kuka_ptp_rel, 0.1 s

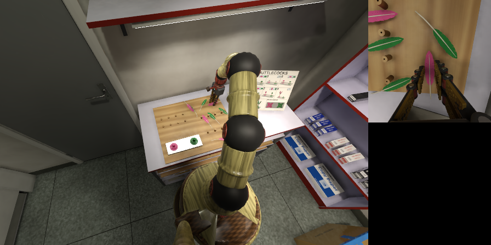R joints 28 38 27 71 3 45 59, 630 -308 38, -1 4 -100, 100 2 -1, 23. Torso joints 245. Camera 44 163 902, 49 -18 -85, -35 -94 0

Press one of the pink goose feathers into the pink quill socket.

PTP_REL {A1 -0.07, A2 -0.36, A3 -0.17, A4 0.09, A5 -0.02, A6 0.44, A7 0.10}
GRIP(15.1)
